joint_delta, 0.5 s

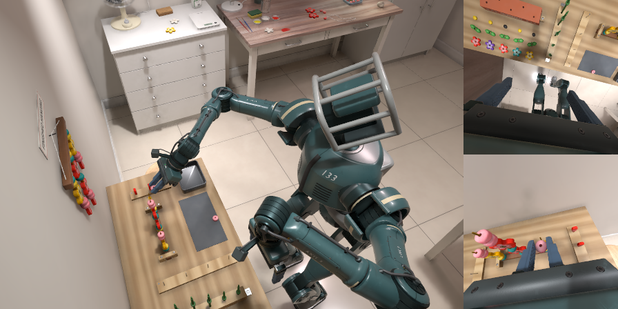R joints 83 54 -81 102 50 -65 -124, 611 -259 177, 71 -1 -71, -2 -100 -1, 22. L joints 130 43 -98 95 121 -107 54, 416 206 369, 0 0 -100, 0 -100 0, 110. Torso joints 353. Base. Camera 633 484 1165, -27 -59 -76, -91 40 0

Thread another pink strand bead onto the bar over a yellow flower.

R500471500446505516478494 L501500500501500500501500 B500500500
